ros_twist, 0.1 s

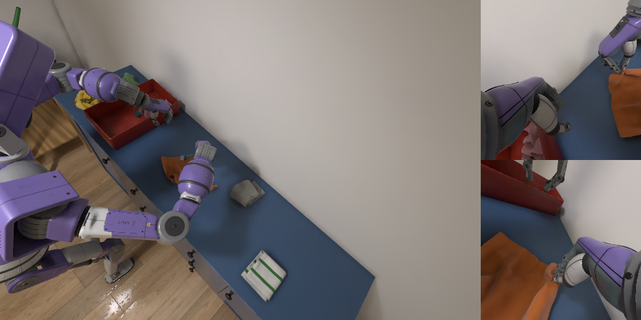R 589 -191 69, -1 0 -100, 67 74 -1, 0, tips 16 38 125, 21 49 125, 4 47 126, -13 47 122. L 559 22 153, 0 0 -100, -97 24 0, 30, tips 15 -24 124, 21 -69 125, 4 -69 125, -12 -70 122. Base. Camera 180 -614 1000, 49 26 -83, 67 -73 16

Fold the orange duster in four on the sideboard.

right_twist: {linear: {x: 0.055, y: -0.019, z: -0.005}, angular: {x: 0.00, y: -0.02, z: -0.46}}
right_gripper: {position: 0.000}
right_thumb: {thumb_x: 0.000, thumb_y: 0.000, thumb_z: 0.000}
right_index: {index_x: 0.000, index_y: 0.000, index_z: 0.000}
right_middle: {middle_x: 0.000, middle_y: 0.000, middle_z: 0.000}
right_ring: {ring_x: 0.000, ring_y: 0.000, ring_z: 0.000}
left_twist: {linear: {x: 0.000, y: 0.000, z: 0.000}, angular: {x: 0.00, y: 0.00, z: 0.00}}
left_gripper: {position: 0.030}
left_thumb: {thumb_x: 0.000, thumb_y: 0.000, thumb_z: 0.000}
left_index: {index_x: 0.000, index_y: 0.000, index_z: 0.000}
left_middle: {middle_x: 0.000, middle_y: 0.000, middle_z: 0.000}
left_ring: {ring_x: 0.000, ring_y: 0.000, ring_z: 0.000}
cmd_vel: {linear: {x: 0.000, y: 0.000}, angular: {z: 0.00}}
